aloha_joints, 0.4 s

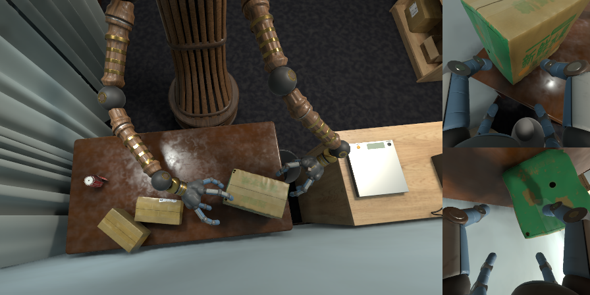R joints 25 62 -76 60 104 -41 -78, 935 38 180, 36 78 -51, -15 59 80, 151, tips 0 -85 179, 85 0 179, 0 85 179, -85 0 179. L joints 7 81 122 49 -63 -89 5, 858 404 94, 34 -69 -64, -43 -72 54, 139, tips 0 80 179, 79 0 179, 0 -79 179, -79 0 179. Torso joints 342. Camera 995 40 1267, -28 3 -96, 10 99 0
[0.119, 1.414, 2.137, 0.852, -1.091, -1.559, 0.083, 0.71, 0.000, 0.080, 0.179, 0.079, 0.000, 0.179, 0.000, -0.079, 0.179, -0.079, 0.000, 0.179, 0.437, 1.088, -1.334, 1.049, 1.822, -0.715, -1.354, 0.77, 0.000, -0.085, 0.179, 0.085, 0.000, 0.179, 0.000, 0.085, 0.179, -0.085, 0.000, 0.179, 0.342]

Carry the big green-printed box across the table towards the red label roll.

[0.129, 1.406, 2.133, 0.822, -1.095, -1.557, 0.094, 0.71, 0.000, 0.080, 0.178, 0.079, 0.000, 0.179, 0.000, -0.080, 0.179, -0.080, 0.000, 0.179, 0.421, 1.082, -1.314, 1.000, 1.827, -0.713, -1.379, 0.75, 0.000, -0.080, 0.179, 0.082, 0.000, 0.179, 0.000, 0.083, 0.179, -0.083, 0.000, 0.179, 0.342]
